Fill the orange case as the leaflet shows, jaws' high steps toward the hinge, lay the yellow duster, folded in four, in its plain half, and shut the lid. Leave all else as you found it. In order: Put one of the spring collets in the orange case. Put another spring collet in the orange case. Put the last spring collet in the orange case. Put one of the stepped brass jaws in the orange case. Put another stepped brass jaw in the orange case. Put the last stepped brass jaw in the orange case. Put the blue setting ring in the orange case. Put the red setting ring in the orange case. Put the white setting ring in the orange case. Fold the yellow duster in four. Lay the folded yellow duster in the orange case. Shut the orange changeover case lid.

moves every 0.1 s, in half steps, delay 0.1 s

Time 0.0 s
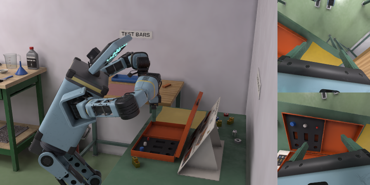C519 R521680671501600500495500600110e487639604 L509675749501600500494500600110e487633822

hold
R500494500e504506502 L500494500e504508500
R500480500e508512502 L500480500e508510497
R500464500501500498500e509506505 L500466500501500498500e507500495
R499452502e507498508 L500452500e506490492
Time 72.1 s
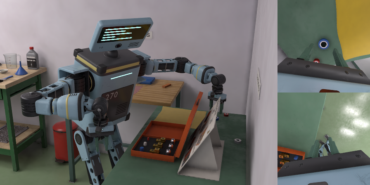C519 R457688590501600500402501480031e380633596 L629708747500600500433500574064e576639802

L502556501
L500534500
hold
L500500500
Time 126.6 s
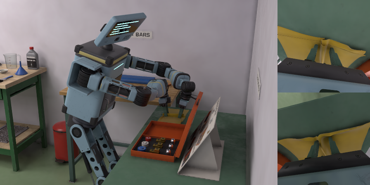C519 R551715763520598494529500596031e506659697 L572716757481598506471500404030e548651822

R501504498500500500490 L500504500500500500490
R501504498500500500495 L500504500500500500490
L500504500500500500497
R500504500500500500497
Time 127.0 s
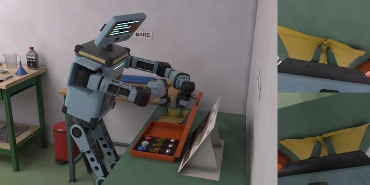C519 R551715763520598494529500596019e506659697 L572716757481598506471501404018e548651822

hold
R500504500499500502492 L500504500500500500491
R500504500499500502492 L500504500500500500491
L501504503500500500495
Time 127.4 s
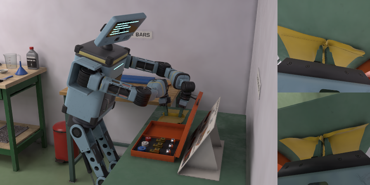C519 R551715763520598494529500596008e506659697 L572716757481598506471501404009e548651822

hold
hold
hold
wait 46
R499476497 L501476498501498503500
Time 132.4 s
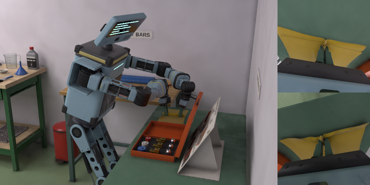C519 R551715763520598494529500596008e506659698 L572716757481598506471500404004e548651823

R496448494500498500500 L500446496
R496426487500494500495 L498424490499494502500
R493422478500490500500 L496422487500490500500
R492420471500484500500e506456462 L497418483500484500500
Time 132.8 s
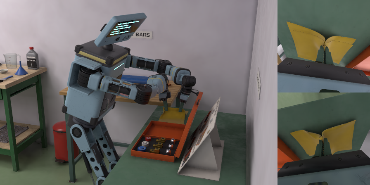C519 R550701760520598495525500597003e508652693 L572702755480598505475500403004e549645823

R493424465500480500500e502454456 L497422480502480501500e505458489
R491426460499476502500 L496422478502476501500
R491426457499474502500 L494426477500474500500
R491434460500476500500 L495434479500476500500
